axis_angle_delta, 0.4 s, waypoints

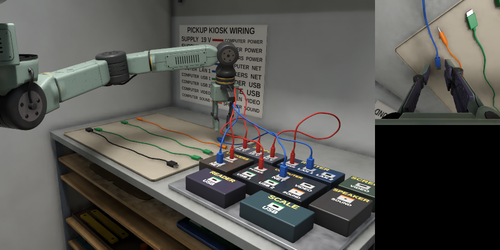R 869 -58 871, 6 11 -99, -86 51 0, 32. Base. Camera 6 -833 1207, 64 71 -28, 74 -67 -1

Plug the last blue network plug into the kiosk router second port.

position: -0.4 -0.5 -4.5; rotation: -0.17 0.11 0.98 7.6; gripper: 2.5
